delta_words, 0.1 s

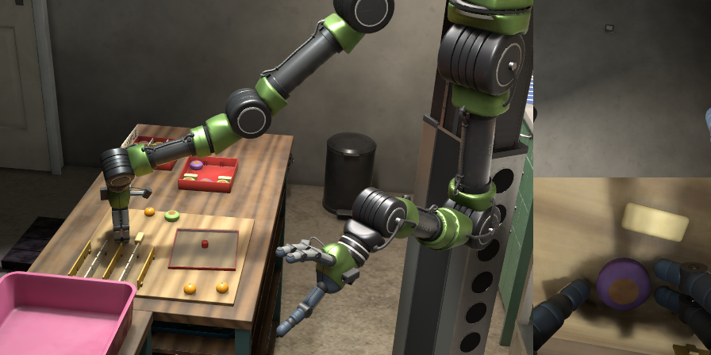R -355 993 1638, 0 100 0, 22 0 -97, 49, tips 0 -33 146, 12 32 147, -12 32 146. L 54 689 960, -74 0 -67, 0 100 0, 126, tips 0 75 145, 12 -74 147, -12 -74 147. Base. Camera 1023, 1 45 89, 100 -3 0

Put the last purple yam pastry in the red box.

R right 0 close 2t500502500i500497500m500498500 L right 0i500500500m500500500 B500500500
